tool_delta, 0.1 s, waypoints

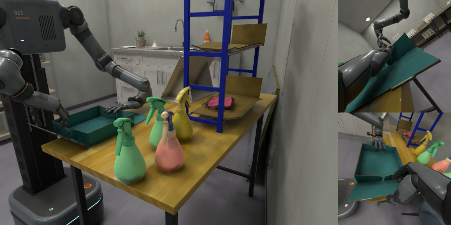R -418 303 765, -20 94 27, 91 7 42, 51, tips 17 13 124, 27 80 125, 6 82 125, -16 81 121. L -250 434 1078, -32 80 -50, 41 60 69, 28, tips 58 -103 74, 33 -142 97, 6 -153 102, -22 -144 94. Base. Camera 413, 0 34 94, 100 1 0

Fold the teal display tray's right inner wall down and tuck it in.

R494479502486503479501t500498500i500499500m500499500r500500500 L500503503499500500499t500500500i500502502m500500500r500500501 B500500500
